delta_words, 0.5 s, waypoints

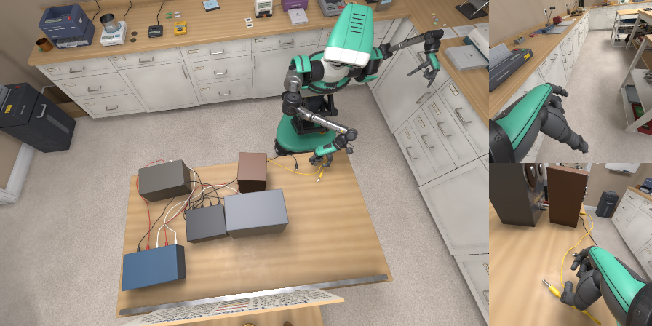R 331 1050 465, -7 89 -46, -98 2 19, 14, tips 17 27 106, 17 67 108, 6 44 74, -10 40 66, -22 39 60. L 941 972 952, -38 87 -31, -64 -1 77, 72, tips 15 12 123, 15 -106 123, 6 -43 75, -10 -40 67, -21 -39 60. Base. Camera 1110, -5 90 43, 100 5 0

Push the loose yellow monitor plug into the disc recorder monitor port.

R right 29 down 32 near 12 cw 6 open 1t500499501i500500500m499500500r500501500l501500500 L right 0 tipaway 0 open 1t500500500i500500500m500500500r500500500l500500500 B500500500
